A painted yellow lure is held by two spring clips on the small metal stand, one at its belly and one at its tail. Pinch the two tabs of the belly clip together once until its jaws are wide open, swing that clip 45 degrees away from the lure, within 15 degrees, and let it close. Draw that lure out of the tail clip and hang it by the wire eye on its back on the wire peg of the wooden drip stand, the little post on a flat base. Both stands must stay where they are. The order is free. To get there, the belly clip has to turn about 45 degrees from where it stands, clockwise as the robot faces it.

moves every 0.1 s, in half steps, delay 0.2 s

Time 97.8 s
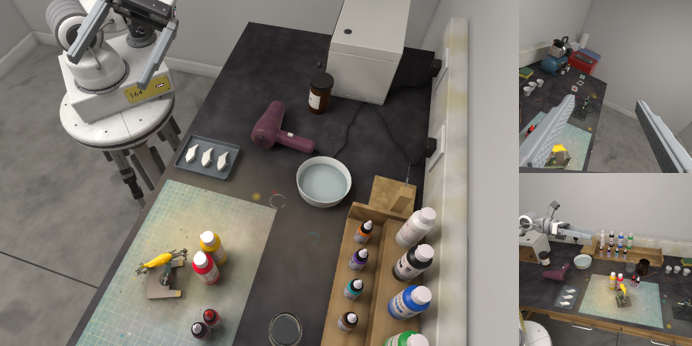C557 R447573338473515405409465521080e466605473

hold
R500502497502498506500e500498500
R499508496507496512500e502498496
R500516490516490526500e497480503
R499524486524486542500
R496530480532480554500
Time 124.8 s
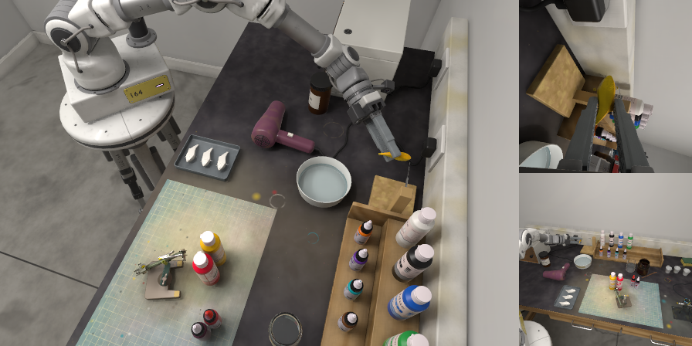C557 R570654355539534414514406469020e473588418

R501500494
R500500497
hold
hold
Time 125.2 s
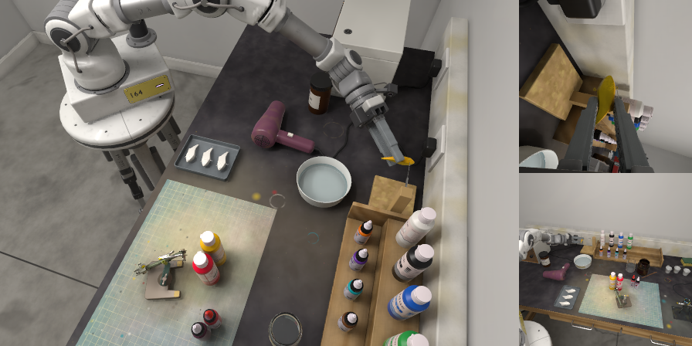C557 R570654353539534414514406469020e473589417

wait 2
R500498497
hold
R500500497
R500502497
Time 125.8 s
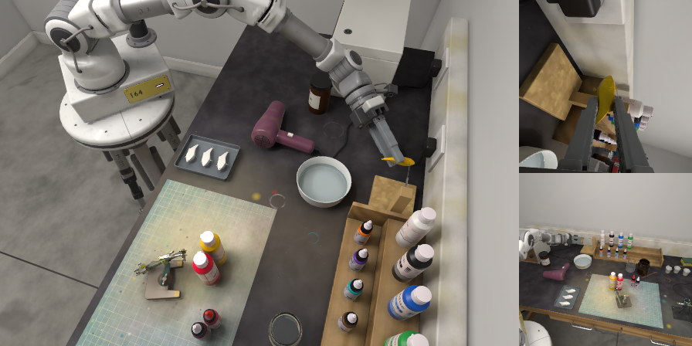C557 R570654352539534414514406469020e473589417

R499502493
R498500491
R495500488
R494500484
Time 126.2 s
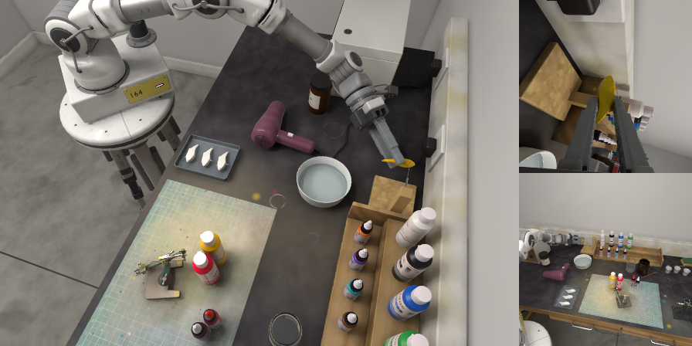C557 R570655351539534414514406469020e473589416

R493500479
R493500482
R494500487
hold
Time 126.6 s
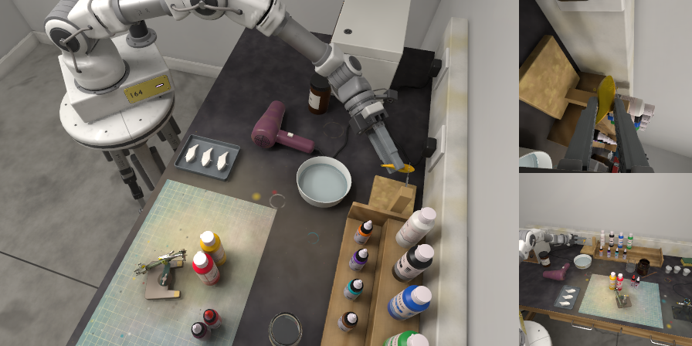C557 R569655347539534414514406469020e472588415

hold
hold
R500500500500500500514
R500500500500500500505
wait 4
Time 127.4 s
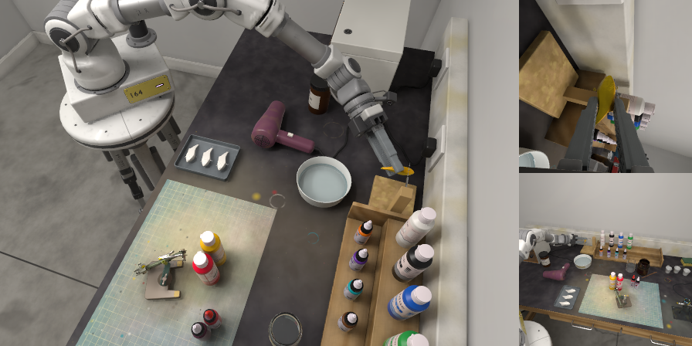C557 R568655346539534414514406469025e472588414

hold
hold
R500500500500500500507
hold
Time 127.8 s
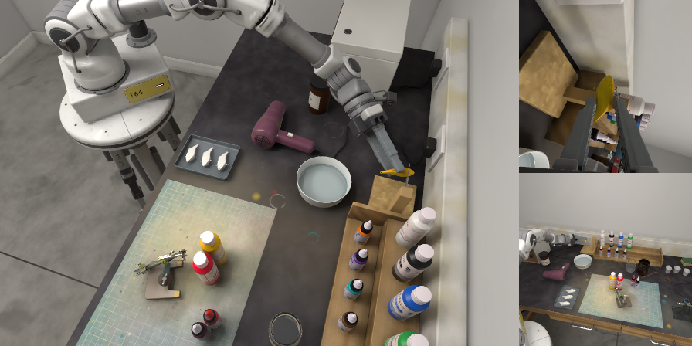C557 R568655346539534414514406469025e472588414

hold
hold
R500500500500500500511
hold
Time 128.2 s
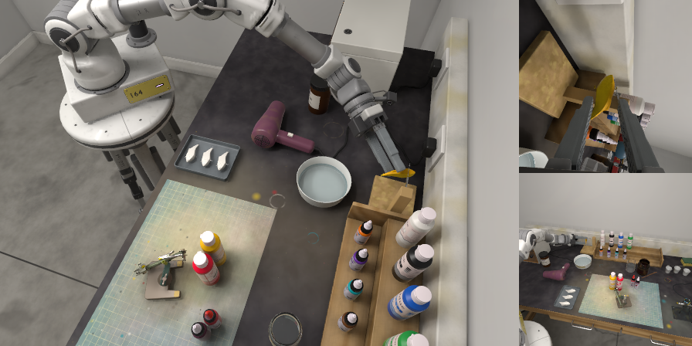C557 R568655346539534414514406469032e472588414

R498502501
hold
R500500500500500500513
hold
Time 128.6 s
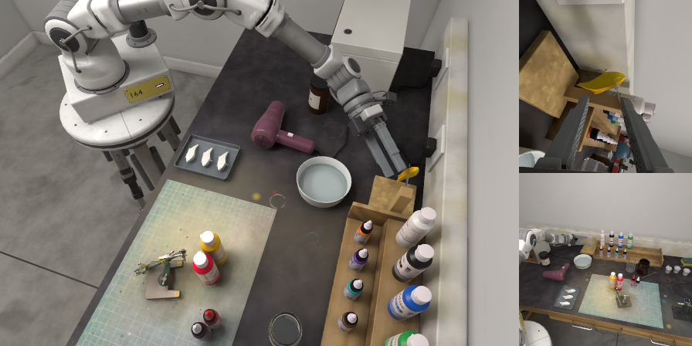C557 R568655346539534414514406469050e472588414

R500502500
hold
R500500500500500500513
R500500500
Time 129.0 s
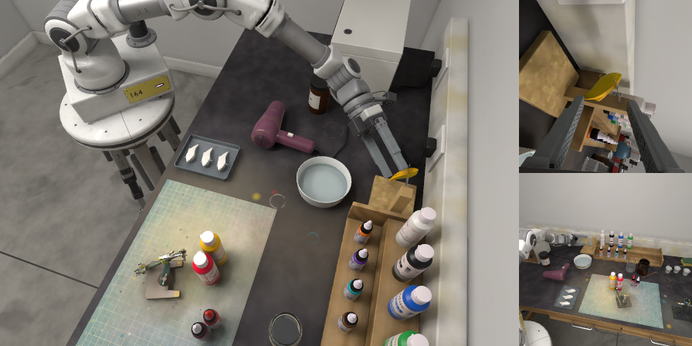C557 R568655346539534414514406469056e472588414

hold
hold
R500502500500500500511
hold
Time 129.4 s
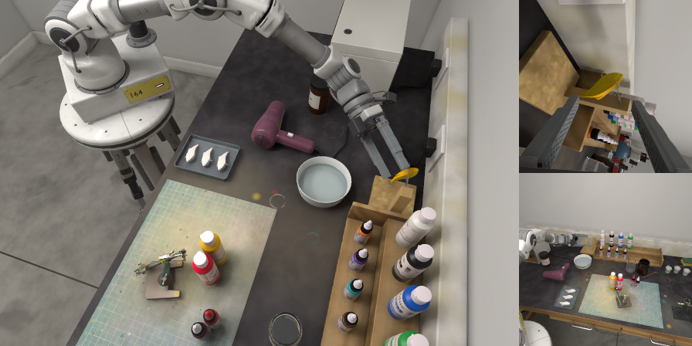C557 R568655346539534414514406469076e472588414

hold
hold
R500500503
hold
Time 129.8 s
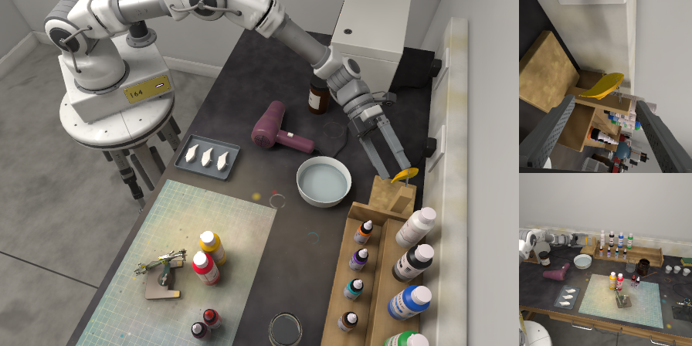C557 R568655346539534414514406469080e472588414

R497498505
R495496509
R491490518
R488484523
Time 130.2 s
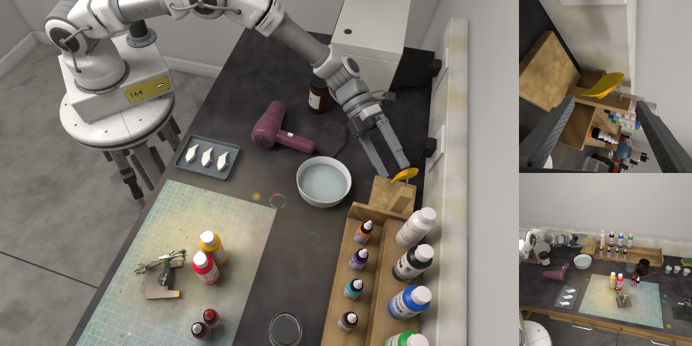C557 R567655348539534414514406469080e472587415

R482474528
R473462530
R470450530
R467446530
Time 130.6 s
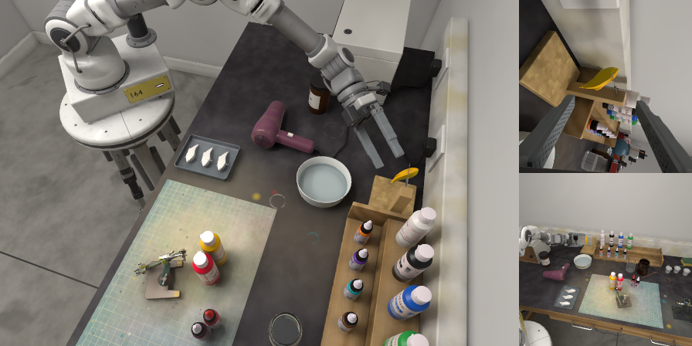C557 R563649353539534414514406469080e469579418

R471454524e475448520
R479466515
R489482509
hold
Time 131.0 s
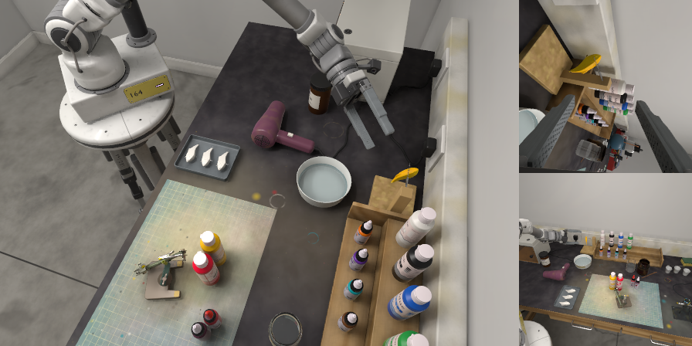C557 R557639359539534414514406469080e464567422

hold
hold
hold
hold
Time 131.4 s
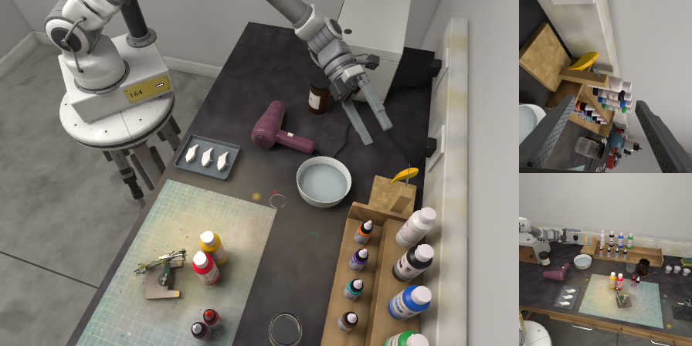C557 R557639359539534414514406469080e463567422

hold
hold
hold
hold
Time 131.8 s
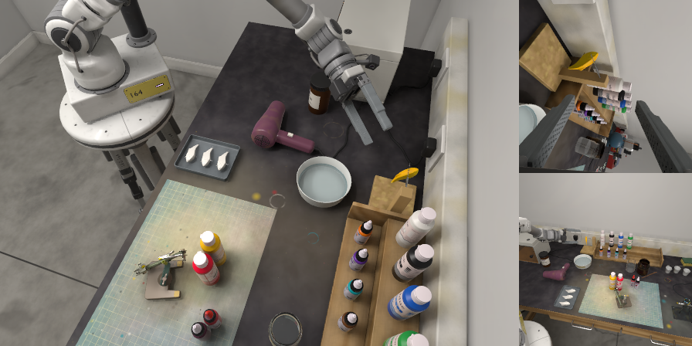C557 R557639359539534414514406469080e463567422

hold
hold
hold
hold
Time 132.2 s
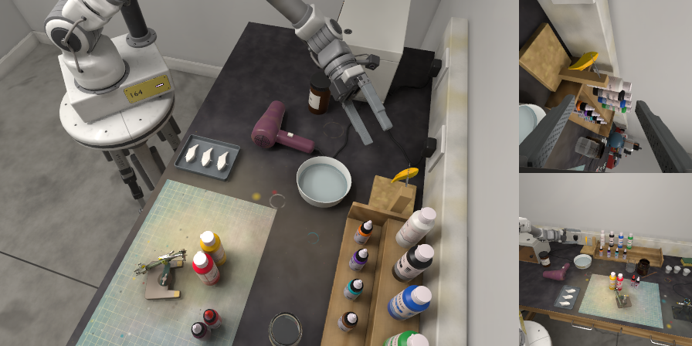C557 R557639359539534414514406469080e463567422

done
